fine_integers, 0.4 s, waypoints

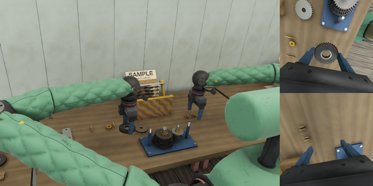R 661 -193 91, 0 0 -100, -100 0 0, 91. L 579 217 134, 0 0 -100, -100 -1 0, 74. Base. Camera -244 484 768, 83 -32 -47, -33 -94 6
66061,-19321,9146,22236,-22150,11,9091,57905,21660,13360,-22298,22098,9,7367,0,0,0

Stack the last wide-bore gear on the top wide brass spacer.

66048,-19469,9113,22238,-22152,13,9091,56483,6317,15495,-22312,22121,-24,6366,-1,-1,-3
